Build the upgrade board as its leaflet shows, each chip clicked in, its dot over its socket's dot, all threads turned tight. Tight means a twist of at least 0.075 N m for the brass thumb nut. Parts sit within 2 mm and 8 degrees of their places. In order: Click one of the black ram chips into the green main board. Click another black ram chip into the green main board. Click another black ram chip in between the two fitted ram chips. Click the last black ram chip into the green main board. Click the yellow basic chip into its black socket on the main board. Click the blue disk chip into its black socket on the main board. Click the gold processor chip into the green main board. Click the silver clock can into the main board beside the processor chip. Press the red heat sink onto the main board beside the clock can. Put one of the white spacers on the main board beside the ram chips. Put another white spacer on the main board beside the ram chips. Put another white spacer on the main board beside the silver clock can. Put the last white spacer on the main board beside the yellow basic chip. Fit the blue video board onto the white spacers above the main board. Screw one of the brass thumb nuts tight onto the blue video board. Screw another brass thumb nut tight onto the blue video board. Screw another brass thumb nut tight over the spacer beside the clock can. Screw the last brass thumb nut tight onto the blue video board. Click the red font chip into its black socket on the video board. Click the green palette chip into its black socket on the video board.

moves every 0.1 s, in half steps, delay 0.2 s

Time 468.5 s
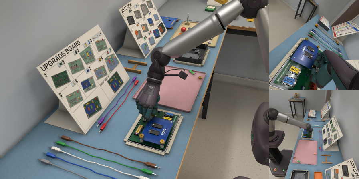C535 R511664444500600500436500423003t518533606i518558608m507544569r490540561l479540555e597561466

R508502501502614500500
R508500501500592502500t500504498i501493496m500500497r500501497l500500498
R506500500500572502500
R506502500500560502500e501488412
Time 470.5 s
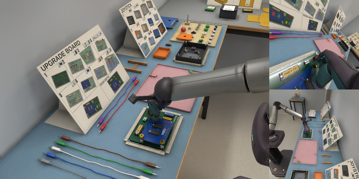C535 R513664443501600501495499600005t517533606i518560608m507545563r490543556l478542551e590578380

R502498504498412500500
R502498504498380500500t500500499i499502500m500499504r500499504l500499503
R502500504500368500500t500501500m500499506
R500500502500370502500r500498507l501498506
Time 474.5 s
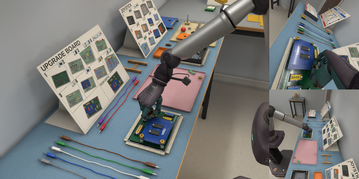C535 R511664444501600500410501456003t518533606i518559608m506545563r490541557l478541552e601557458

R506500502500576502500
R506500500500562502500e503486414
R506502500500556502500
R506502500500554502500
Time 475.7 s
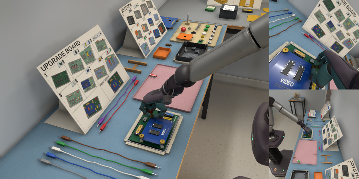C535 R512664444501600500417501556004t518533606i518559608m506545563r490542556l478542551e600555409

R504500498502628502500
R504498496504636502500t500504498i501494497r500501500
R502498496502624502500t500501499i500498499
R502500496502600502500t500499500i500501500r500499500
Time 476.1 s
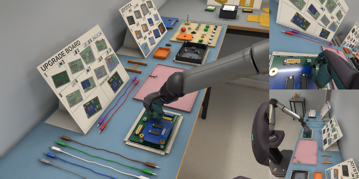C535 R513664444501600499462501592004t518533606i518559608m506545563r490542556l478542551e595569386

R502500498502542502500t501496501i500503500r500499500
R502500500500484500500t500495501i499505500
R502498502500424500500t500496500
R502498504498388500500t500499500i500504500m500499502r500500502l500499501
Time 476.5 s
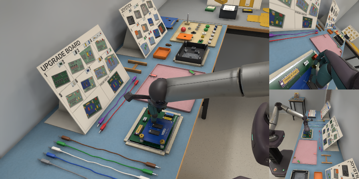C535 R512664443500600500491500600010t518529607i518563608m506545563r490542556l478542551e590577380

R502498504500370500500m500498506r500500504l500498504
R500500502500368500500m500498507r500499503l501497504
R500498500500384502500m500499507r500499506l501499505
R500496498500408504500m500500506r500500504
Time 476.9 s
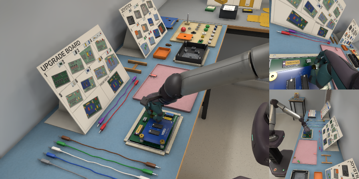C535 R512665444502600500436501577011t518529607i518565608m506543568r490541559l478540554e598562395

R500494500500430504500t499500500r500500504l500500503e517458617
R500494500500442502500
R500496500498446500500m500500501r500500502l500500502e509478606
R500496502498446500500r500500502
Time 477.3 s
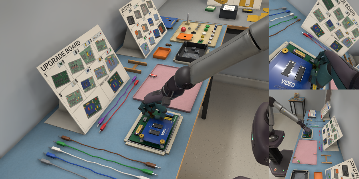C535 R512665444501600501407501537011t517529607i518566608m506543573r490541564l478539558e601554416

R500496502498446502500m500500501
R500496502500446502500r500499501l501500501e511496608
R500494502500448502500
R500494500500448502500e505506588
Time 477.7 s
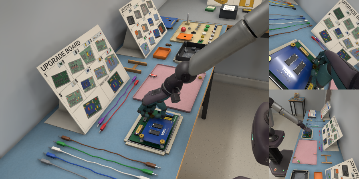C535 R512665444501600501400501508011t517529607i518566608m506543574r490540566l479540559e602552434

R500496500498448500500
R502498500498436500500e497516586
R500498500498416500500
R500496498498396502500t500505500i500495500
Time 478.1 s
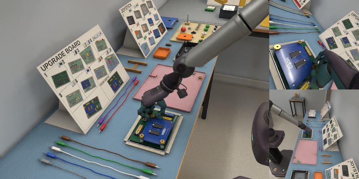C535 R512664444501600501403501477011t517529607i518566608m506543574r490540566l479539560e603553447

R498496498498378502500
R500496500498364502500i500494500
R500498500498356500500t500498499i500494499
R500498500498356500500t500498499i500494499
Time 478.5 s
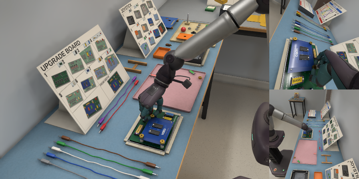C535 R511664443500600501439501421005t517531607i518560608m506543574r490540566l479539560e598560464

R502500500498372498500i501494499
R504502502500400498500t500501499i500499499
R506502504500460498500t501504498i501497497m500500498r500500498l500500499
R506502504502518500500t501507498i501494496m500500497r500500497l500500497
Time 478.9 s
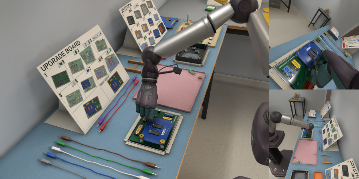C535 R511664443500600500497500400006t517530606i518558609m506543574r490540566l479539560e586572474

R504500506502578500500t501506498
R504500506500616500500i501492496m500500497r500500497e570432462
R504500506500638500500t501505498m500500497r500500497l501500498
R506502506500646500500m500500497l501501498
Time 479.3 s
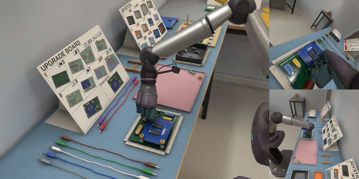C535 R511664443500600500464500407003t518533606i518558608m506543571r490540562l479540557e591568472

R508502503500642500500m500500497r500500497l501501498
R508504503502634500500m500500497r500500497l500500498
R508502501502616500500
R508502501502592502500m500500497r500501497l500500498
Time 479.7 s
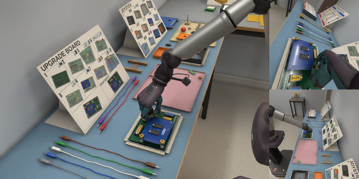C535 R511664444501600500413501450003t517533606i518559608m506543567r491540560l479540554e601556458

R506502500500572502500
R506502500500560502500e503488418
R506502500500556502500i502492496m500501498r499501499l500501499
R506502498500554502500
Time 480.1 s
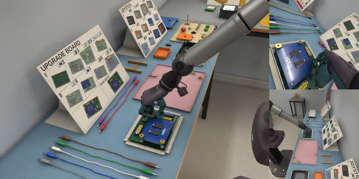C535 R511664444501600500400501493003t518533606i518559608m506543564r491541557l479540552e603552442

R506502498500554502500e493502394
R506502498500554502500m500501499r500502499l500501499
R504502498502556500500e491514386
R504502498502556500500
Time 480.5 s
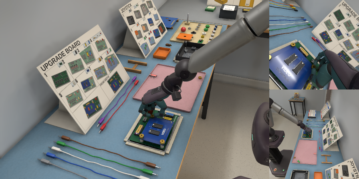C535 R512664444501600500403501522004t517533606i519559608m506545563r490542556l478541552e602552427

R504502498502556502500
R504502498502564502500e489534382
R504502498502586502500
R504502498502608502500
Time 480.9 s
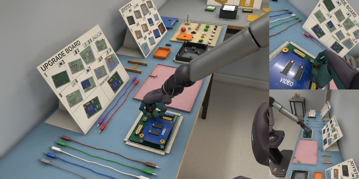C535 R512664444501600500417501555004t517533606i519559608m506545562r490543556l478542551e601555410

R504500496502628502500
R502500496502636504500t500503498i500494497
R502500494502626504500t500501499i500498499
R500500496502600502500t500499500i500501500
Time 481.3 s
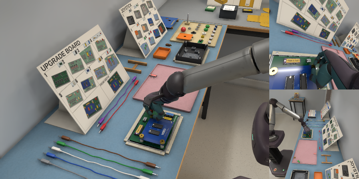C535 R513664444501600499470501595004t517533606i519559608m506545562r490543556l478542551e595568387

R500500498502544502500t500496500i500503500
R500500502500484500500t500494502i500504500
R500498504500426500500
R502498504498388500500t501499500i500503500m500499502r500499501l500499501
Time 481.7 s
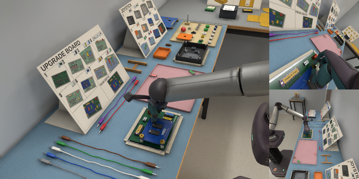C535 R512664443501600500491500600010t517529607i519563608m506545562r490543556l478542551e590577380

R502498504498370502500m500499506r500499502l500500503
R502500502498368502500t500501499i499501500r500498506l500499504
R500498500500386504500m500500506r500499504l501497504
R500494500500410504500m500500506r500497504l501498505
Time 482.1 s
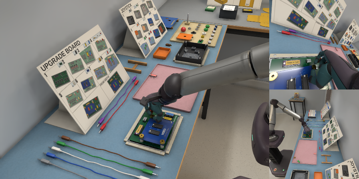C535 R512665444502600499436502577011t518529606i518565608m506544567r490542558l478542553e598562395

R498494498500430504500r500498503l500500503e517460615
R500494500500442502500m500500504r500499503l500500503
R500496500500446502500r500500502e510478604
R502496502498448502500r500500502
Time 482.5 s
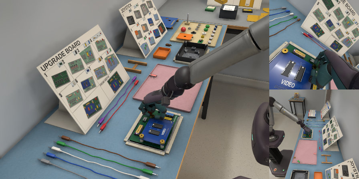C535 R512665444501600501407501537011t517529606i518565608m506544573r490539563l478540558e601554416

R500496502498448502500r500500502l501500501e509490610
R500496502498448500500r500501501
R500496500500448500500r500501501e506502598
R500494500500446502500e506506594
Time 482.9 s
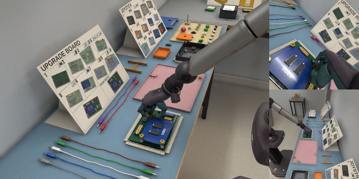C535 R512665444501600500400501509011t517529606i518565608m506544574r490540565l479539559e602552433

R502496500500446502500
R502498500498438500500e499516588
R500498500498418500500
R498496500498400500500t500504500i500495500
